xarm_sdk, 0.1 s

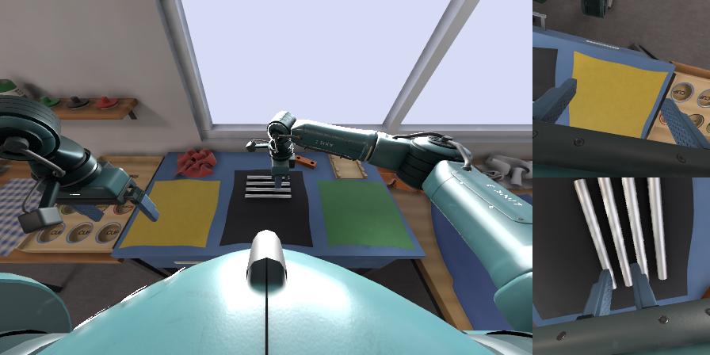R 491 -39 863, 1 0 -100, 100 -1 1, 25. L 293 296 989, 0 0 -100, 0 100 0, 110. Base. Head 0 49. Camera 107 0 1320, 66 0 -75, 0 -100 0
right.set_servo_cartesian([491.4, -38.5, 862.8, 179.6, 0.0, 89.2])
right.set_gripper_position(194)
left.set_servo_cartesian([292.7, 296.2, 989.2, -180.0, 0.0, -180.0])
left.set_gripper_position(850)
base.move(0.0, 0.0, 0.0)
head.move(0.1, 48.8)

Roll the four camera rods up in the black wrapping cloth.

right.set_servo_cartesian([526.1, -75.5, 858.3, 179.6, -1.4, 89.5])
right.set_gripper_position(228)
left.set_servo_cartesian([292.9, 296.3, 989.1, -180.0, 0.0, -180.0])
base.move(-0.2, 0.0, 0.0)
